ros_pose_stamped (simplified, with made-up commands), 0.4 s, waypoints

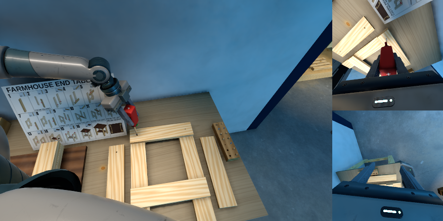R 469 -400 371, 0 0 -100, -98 -21 0, 94. L 459 292 206, 0 -31 -95, 100 0 0, 42. Base. Head 19 53. Camera 123 23 801, 57 19 -80, 32 -95 0
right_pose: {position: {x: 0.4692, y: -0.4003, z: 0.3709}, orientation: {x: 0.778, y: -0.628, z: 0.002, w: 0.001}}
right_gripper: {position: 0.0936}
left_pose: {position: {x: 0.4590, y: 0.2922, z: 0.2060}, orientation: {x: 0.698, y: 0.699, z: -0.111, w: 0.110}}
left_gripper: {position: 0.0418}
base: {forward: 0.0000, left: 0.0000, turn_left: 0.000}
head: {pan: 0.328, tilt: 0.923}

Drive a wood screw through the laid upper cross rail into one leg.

right_pose: {position: {x: 0.4699, y: -0.3999, z: 0.3707}, orientation: {x: 0.778, y: -0.628, z: 0.002, w: 0.002}}
left_pose: {position: {x: 0.4579, y: 0.2922, z: 0.1970}, orientation: {x: 0.701, y: 0.696, z: -0.112, w: 0.111}}
left_gripper: {position: 0.0316}
